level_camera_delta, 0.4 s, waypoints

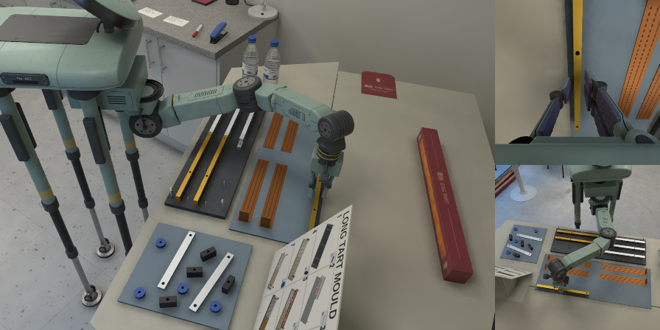R 258 864 796, 0 100 0, -97 0 25, 24. Base. Camera 933, 4 69 72, 100 -5 0

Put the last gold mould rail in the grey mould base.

R500533499500500500500
